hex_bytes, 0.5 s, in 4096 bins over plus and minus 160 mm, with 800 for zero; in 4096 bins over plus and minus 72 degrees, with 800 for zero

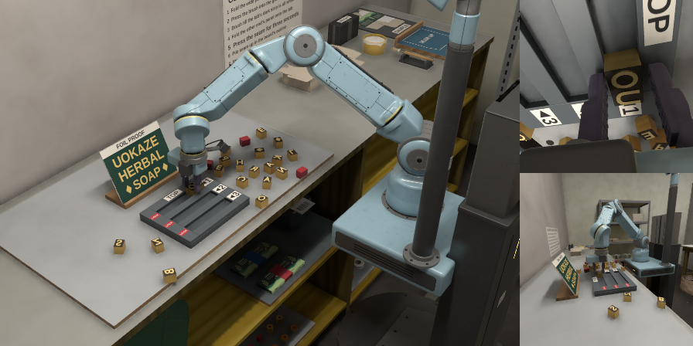R -167 1006 1374, 0 100 1, -78 0 62, 32. Camera 1064, 0 57 82, 100 0 0

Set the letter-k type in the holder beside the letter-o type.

57174172A80480978E769
